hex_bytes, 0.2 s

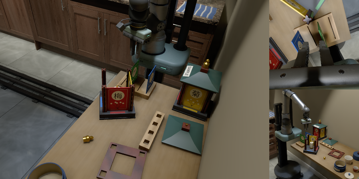R 39 462 771, 1 100 0, -74 1 67, 20. Camera 686, 5 65 76, 100 -8 0

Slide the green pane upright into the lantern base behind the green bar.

6578EF9027FE7FE656D1C
